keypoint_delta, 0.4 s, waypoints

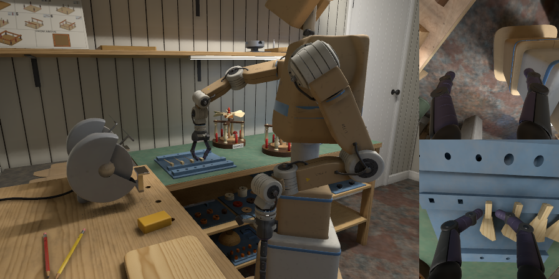R -53 442 1392, 0 100 0, -89 0 -45, 23, tips 0 -20 146, 0 19 147. L 155 559 730, 0 100 0, 23 0 97, 126, tips 0 75 146, 0 -74 147. Base. Camera 1263, 0 24 97, 100 1 0

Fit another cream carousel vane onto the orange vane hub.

R501501501487499495512499507t500507500i500492500 L500500500
